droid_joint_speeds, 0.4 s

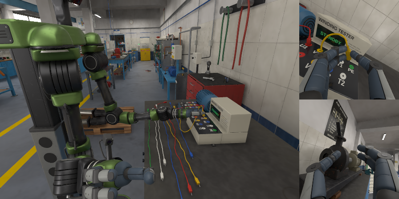R joints 70 -8 136 79 -49 0, 339 -611 1340, 43 -69 58, -90 -35 26, 40, tips 0 -29 145, 12 28 147, -12 28 146. L joints -16 7 97 -101 14 -146, 718 62 1109, 99 12 -8, 14 -92 38, 7, tips 0 11 145, 12 -14 146, -12 -13 146. Torso joints 682. Base. Camera 364 -784 1531, 4 94 -35, 100 -5 -3

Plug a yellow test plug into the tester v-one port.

[0.00, 0.00, 0.00, 0.00, 0.00, 0.00, 0.68, 0.000, 0.000, 0.000, 0.000, 0.000, 0.000, 0.000, 0.000, 0.000, 0.41, 0.19, -0.24, -0.69, 0.62, -0.08, 1.00, 0.000, 0.000, 0.000, 0.000, 0.000, 0.000, 0.000, 0.000, 0.000, 0.000, 0.000, 0.000, 0.000]
